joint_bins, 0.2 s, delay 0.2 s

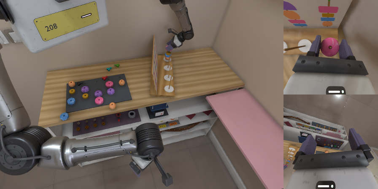R joints 43 14 -63 82 44 -93 55, 506 -43 1082, 0 0 -100, 0 -100 0, 94. L joints -7 72 -65 45 122 -69 -19, -4 702 982, -56 -36 -75, -54 84 0, 53. Torso joints 662. Base. Camera 630 -195 1679, -46 45 -76, 69 73 1

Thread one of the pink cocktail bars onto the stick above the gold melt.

128 128 128 128 128 128 128 255 132 121 128 116 126 124 124 179 128 128 128 128
